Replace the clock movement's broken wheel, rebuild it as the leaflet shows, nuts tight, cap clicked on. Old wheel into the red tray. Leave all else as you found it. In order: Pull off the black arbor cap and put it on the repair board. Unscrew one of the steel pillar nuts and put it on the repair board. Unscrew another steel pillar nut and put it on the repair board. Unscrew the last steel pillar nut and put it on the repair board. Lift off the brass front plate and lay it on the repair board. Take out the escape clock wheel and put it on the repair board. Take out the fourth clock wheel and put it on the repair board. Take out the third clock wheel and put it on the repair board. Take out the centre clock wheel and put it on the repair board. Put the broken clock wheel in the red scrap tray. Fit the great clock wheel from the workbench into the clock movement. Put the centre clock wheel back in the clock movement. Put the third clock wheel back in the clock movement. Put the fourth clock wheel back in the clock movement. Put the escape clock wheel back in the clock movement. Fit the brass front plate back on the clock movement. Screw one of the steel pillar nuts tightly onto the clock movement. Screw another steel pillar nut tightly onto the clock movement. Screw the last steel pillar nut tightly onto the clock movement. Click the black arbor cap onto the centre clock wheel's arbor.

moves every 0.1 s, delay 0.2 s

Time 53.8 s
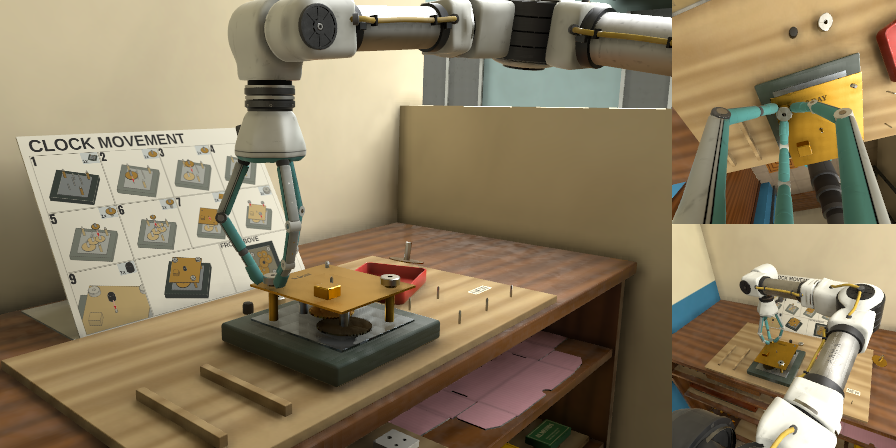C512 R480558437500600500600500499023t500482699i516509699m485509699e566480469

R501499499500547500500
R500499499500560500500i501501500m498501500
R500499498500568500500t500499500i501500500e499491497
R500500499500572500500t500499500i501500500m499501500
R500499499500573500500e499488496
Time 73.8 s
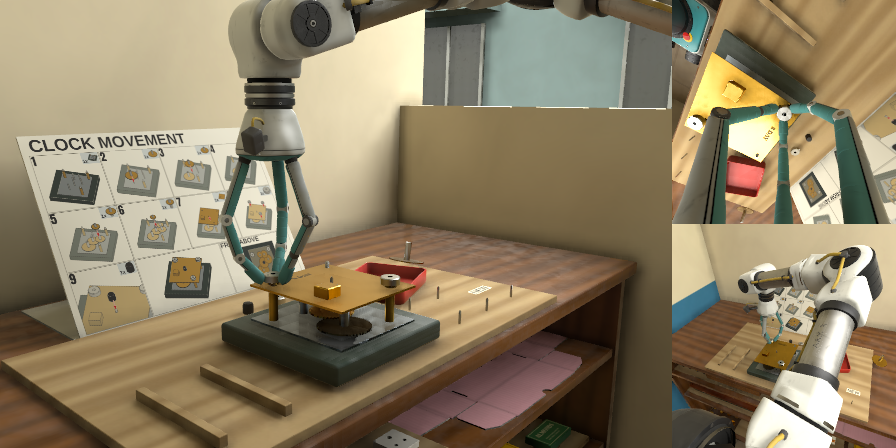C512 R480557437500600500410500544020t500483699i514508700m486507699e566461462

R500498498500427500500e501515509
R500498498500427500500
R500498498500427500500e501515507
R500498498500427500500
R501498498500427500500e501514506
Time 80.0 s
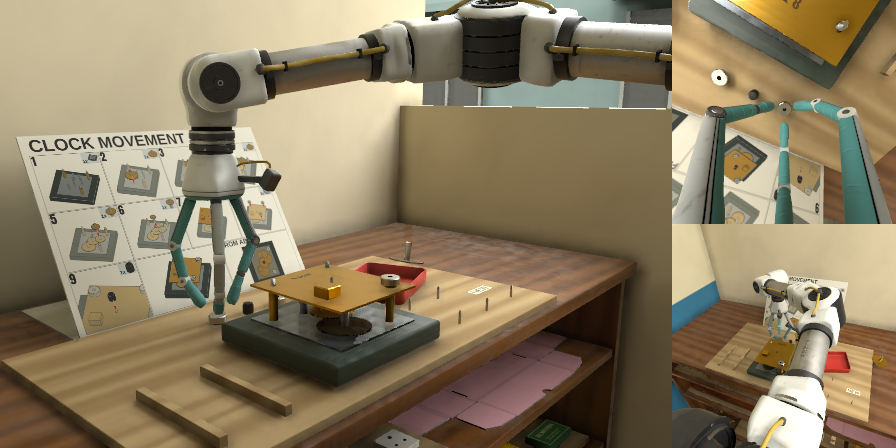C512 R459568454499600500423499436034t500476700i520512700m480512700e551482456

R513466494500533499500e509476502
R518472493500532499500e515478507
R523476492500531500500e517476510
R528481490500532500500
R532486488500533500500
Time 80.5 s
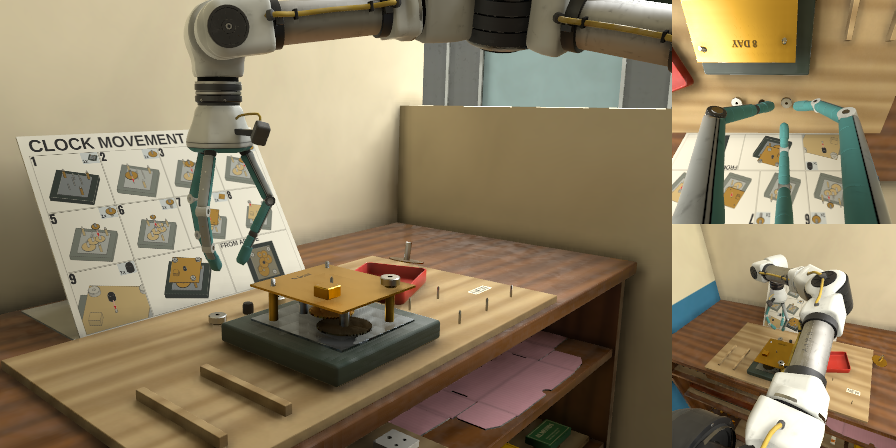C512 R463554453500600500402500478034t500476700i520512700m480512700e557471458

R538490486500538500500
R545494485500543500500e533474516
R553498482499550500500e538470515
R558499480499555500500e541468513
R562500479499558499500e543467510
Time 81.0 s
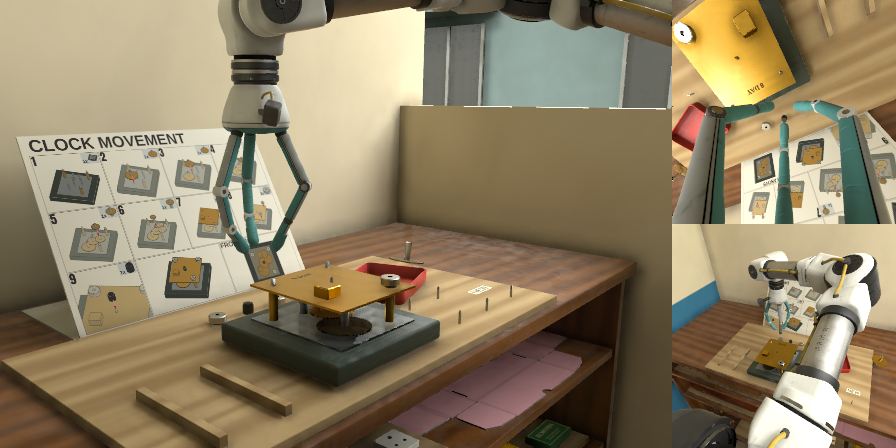C512 R478550449499600501404499529034t500476700i520512700m480512700e570459464

R563499479499559499500e543468507
R561500479499558499500e540468502
R558501480499555500500e538470499
R550504482499549500500
R541507485500541499500
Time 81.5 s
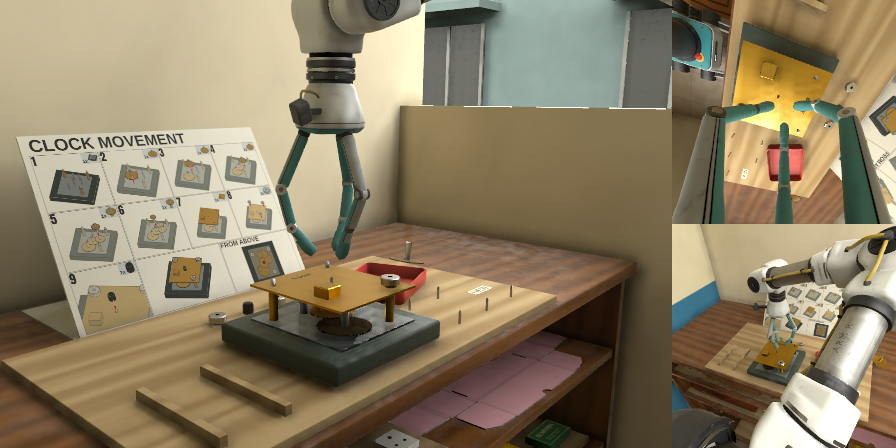C512 R503550441499600500454499589034t500476700i520512700m480512700e587445467

R528513490500532499500
R516518493500524499500
R507519496
R503516497500507500500
R501510498
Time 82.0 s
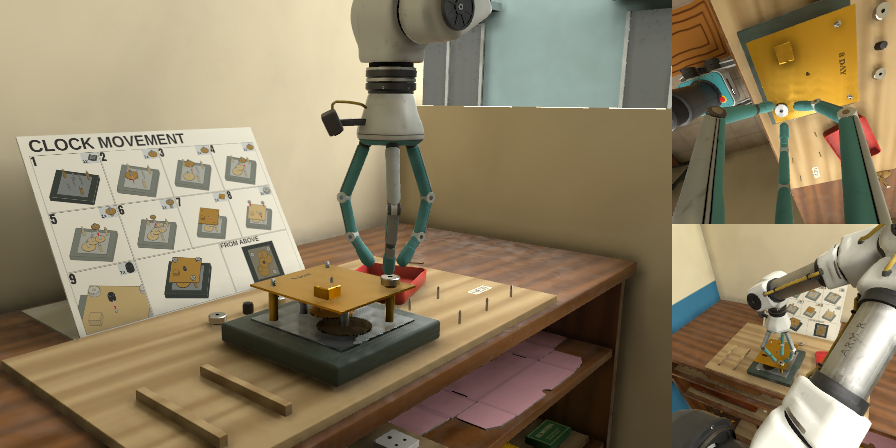C512 R516554436500600500504500600034t500476700i520512700m480512700e593440465

hold
R500501499500500500500
hold
hold
hold
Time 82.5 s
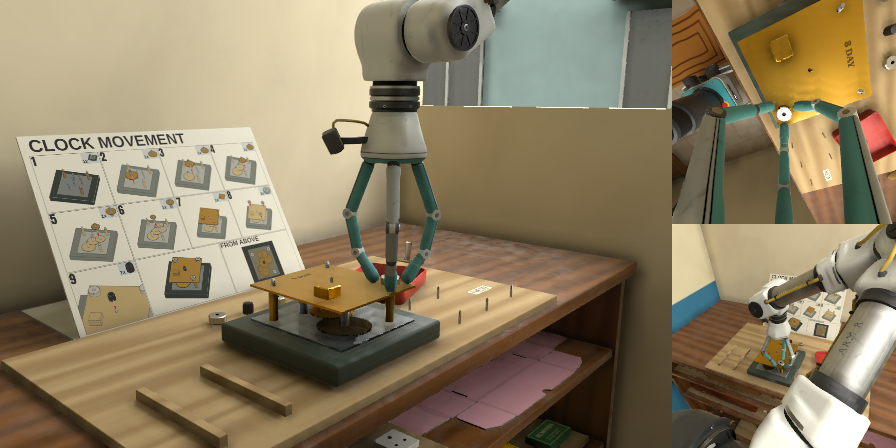C512 R517558436500600500508500600034t500476700i520512700m480512700e592441466

Rt500506500i495497500m504497500
hold
Rt500506500i495497500m504497500
Rt500506500i495497500m505497500
Rt500501500i495497500
Ri499499500m505497500
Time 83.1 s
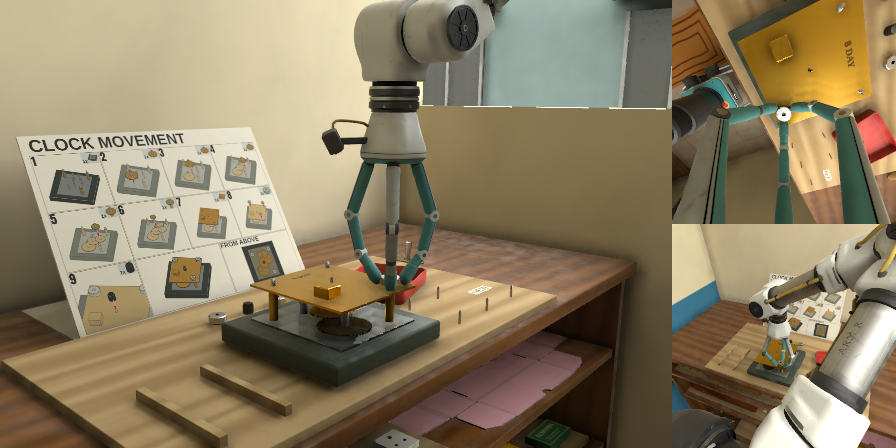C512 R517558436500600500508500600023t500482700i515509700m484509700e592441466

Rt500506498i493496497m506497498
Rt500513496i486492494m513493495
Rt500515495i483491493m515492493
Ri484491494
R500499499500491500500m514491494e501502502
R500499499500475500500
R500499499500456500500
R501499499500440500500e504520516
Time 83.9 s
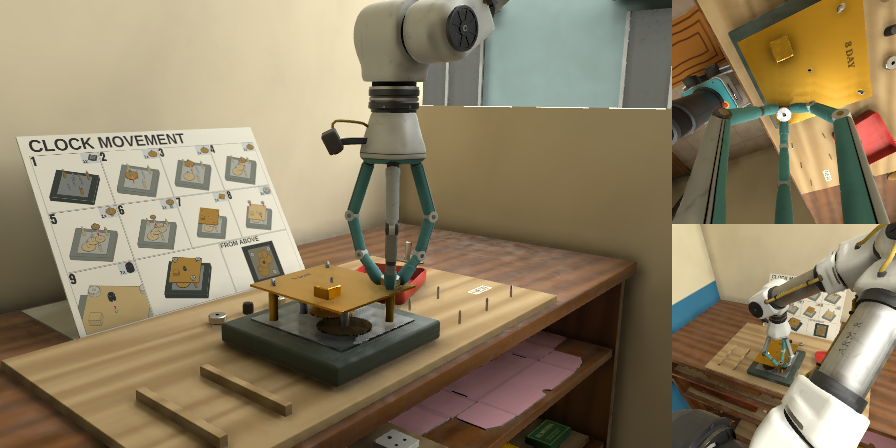C512 R517558436500600500503500600019t500484699i513508700m486508699e592442466

R501499499500430500500
R501499499500426500500e504522516
R501499499500424500500t500514495i483490493m518491493
R500499499500424500500t500516495i481488492m520490492e502521513
R500499499500423500500t500517494i479487491m522488491
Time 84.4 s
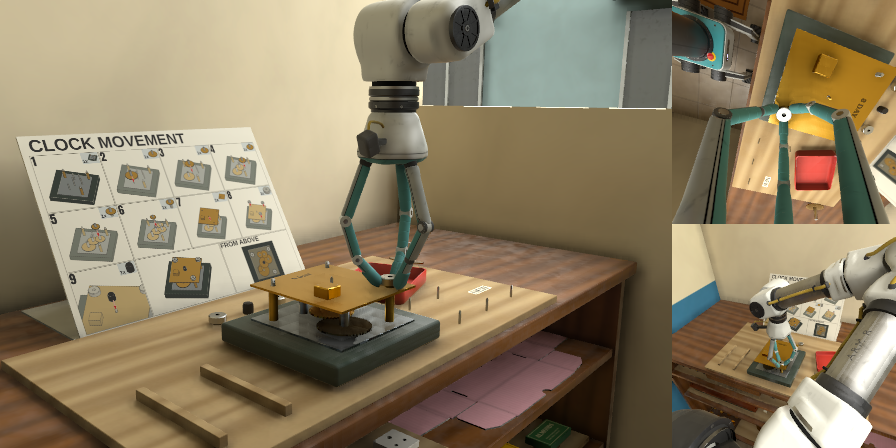C512 R517558436500600500426500567019t500484699i513508700m486507699e593450472

R500499499500423500500e502519511
R500499499500423500500i479488491
R500499499501423500500e502516509
R500499499500423500500
R500499499500423500500e502516508
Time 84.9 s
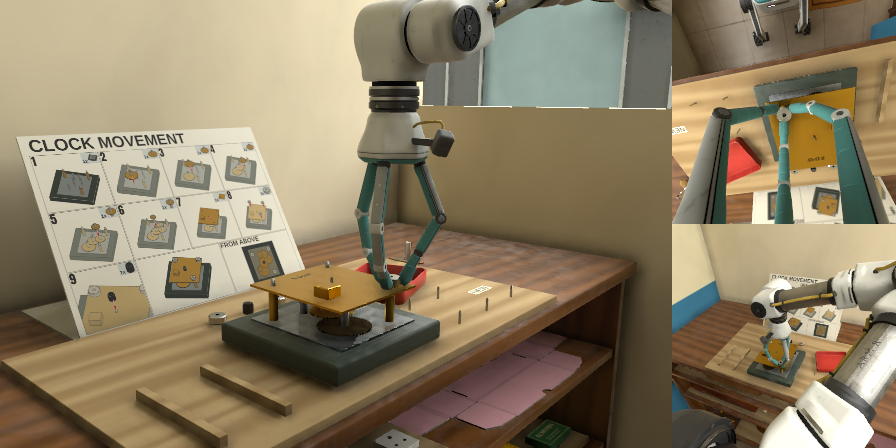C512 R517558436500600500406500467018t500485699i513507700m486508699e594458477

R500499499500423500500
R499499499500424500500e501516507
R500499499500424500500e501514506
R500499498500423500500
R500499498500423501500e501513505
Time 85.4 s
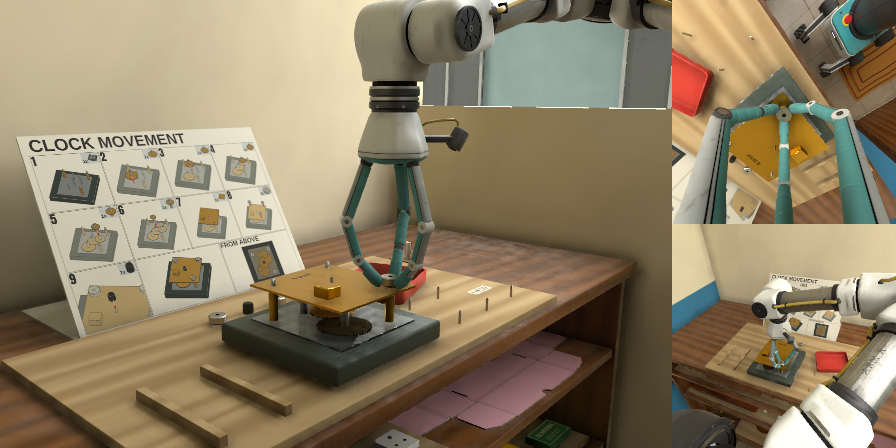C512 R517558436500600500485500401018t500485699i513508700m486508699e595464480

R500499498500423501500
R500499498500423500500
R500499498501423500500e501512506
R500499498501423500500
R500499498500423501500e503509504
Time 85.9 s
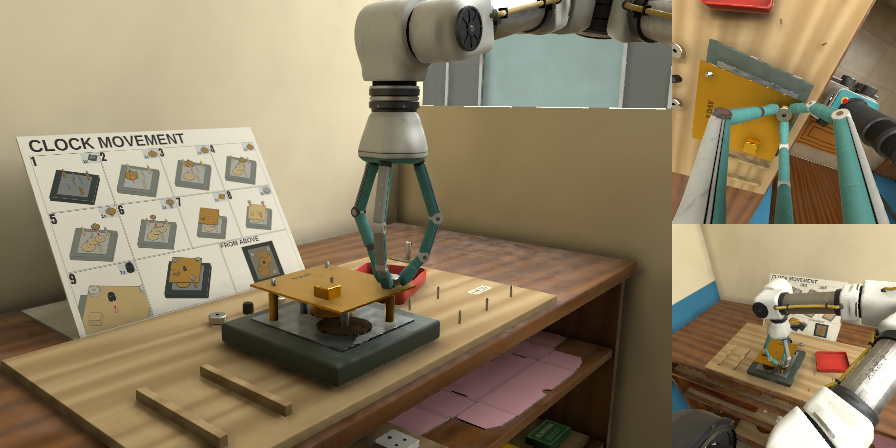C512 R517558436500600500580500440018t500485699i513508699m486508699e595470482

R500499498500436500500
R501499498500459500500
Rt500513496i482490493m518489492
Rt500511497i485492494m515490494
Ri483492493m516490493
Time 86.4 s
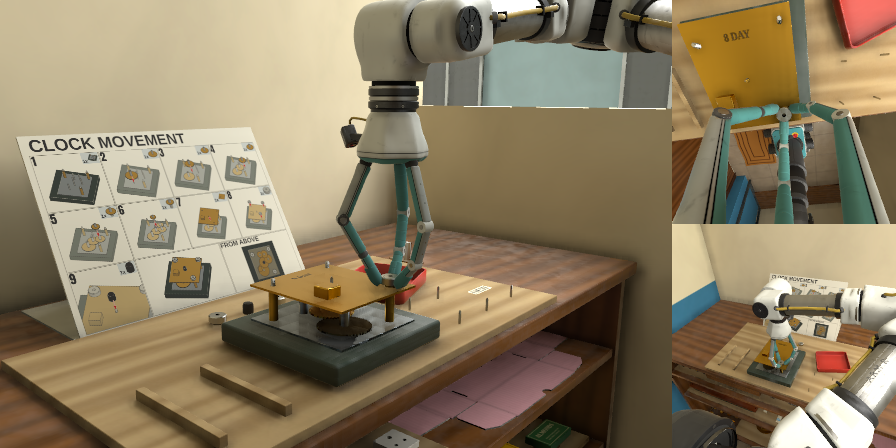C512 R517558436500600500597500522018t500485699i513508699m486508699e594472483

Rt500514495i481490492m519489492
Rt500512496i485492494m515492494
R500499498500501500500t500504499i495497498m505497498
R500499498500503500500t500499500i501500500m499500500
R500499499500505500500t500498500i501501500m499501500
R500499499500508500500t500498500i501501500m498501500
R500499499500518500500t500498500i501501500m498501500
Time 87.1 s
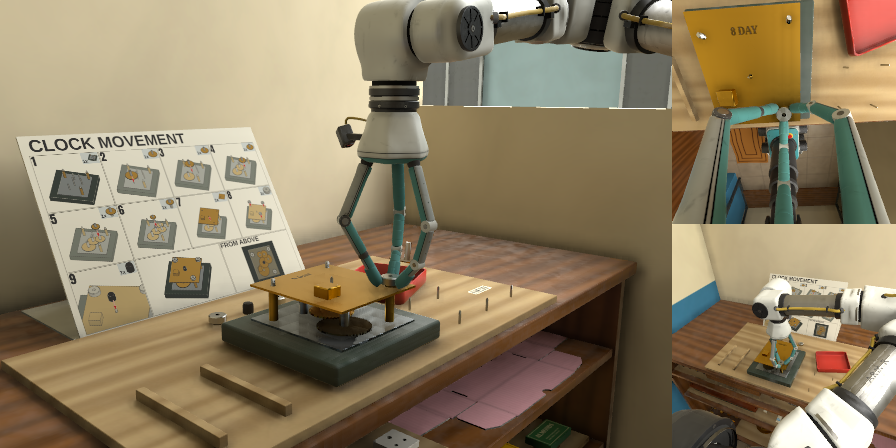C512 R517558436500600500597500524021t500483700i515508700m485508700e595472483

R500499499500530500500t500496500i504503500m496502500
R500499499500547500500t500497500i503502500m497502500e502493499
R500500499500560500500
R500499498500569500500
R500500498500572500500e501490497
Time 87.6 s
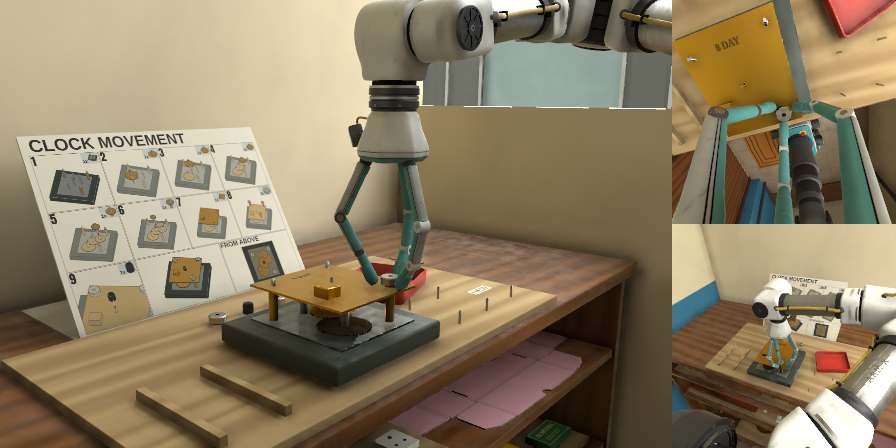C512 R517558436500600500599500486031t500478700i519511700m481511700e595470482

R500500499500573500500
R500499499500573500500e500486495
R500499498500574500500
R500499498500574500500
R500500498500574500500e499489495
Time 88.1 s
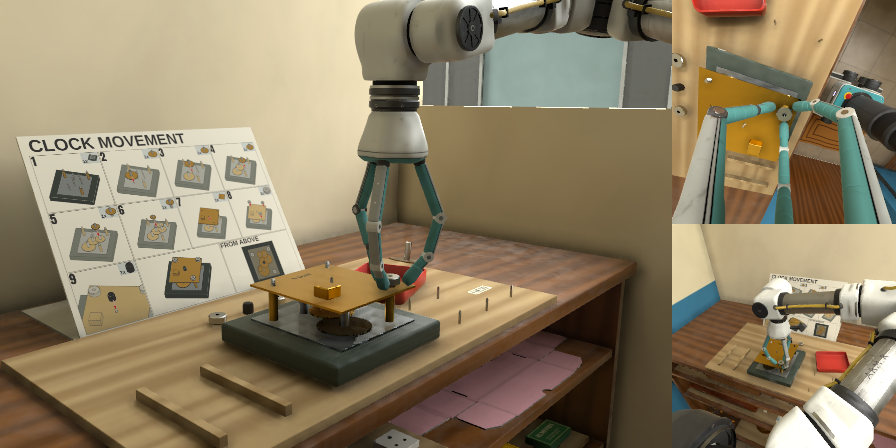C512 R517558436500600500541500409031t500478700i519511700m481511700e595465481

R501500499500574500500
R500499499500574500500e499485493
R500498499500574500500
R500498499500573500500e499483492
R500500498500573500500
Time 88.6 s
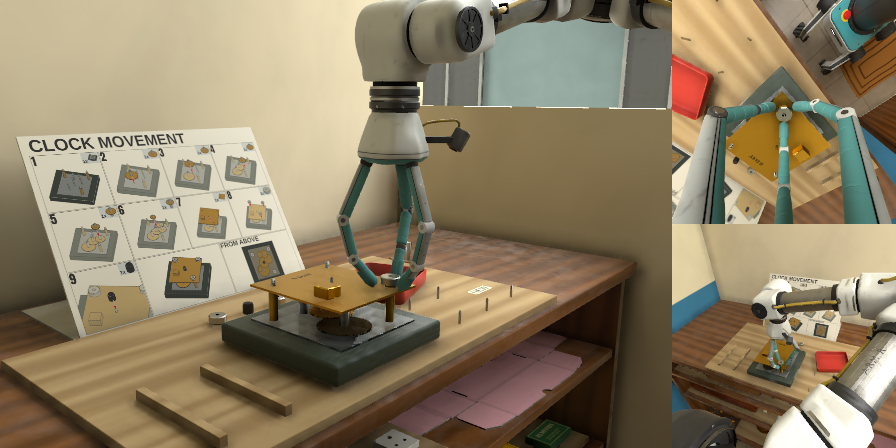C512 R517558436500600500442500419031t500478700i519511700m481511700e594460478

R500500499500573500500e498484491
R500500498500574500500
R500499499500574500500e500483491
R500499498500574500500
R500499499500574500500e499480488
